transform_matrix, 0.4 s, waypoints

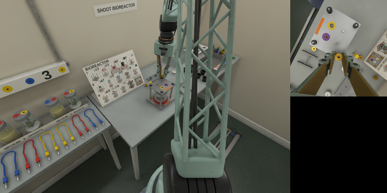R 555 -474 185, 0 0 -100, 91 41 0, 25. Base. Camera 41 155 738, 54 -48 -69, -67 -74 0
matrix: -0.409 0.912 -0.002 0.555 0.912 0.409 0.001 -0.474 0.001 -0.002 -1.000 0.185; gripper: 0.025
base: 0.000 0.000 0.000

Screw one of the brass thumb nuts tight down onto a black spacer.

matrix: 0.243 0.970 -0.001 0.556 0.970 -0.243 0.002 -0.474 0.001 -0.002 -1.000 0.185; gripper: 0.022
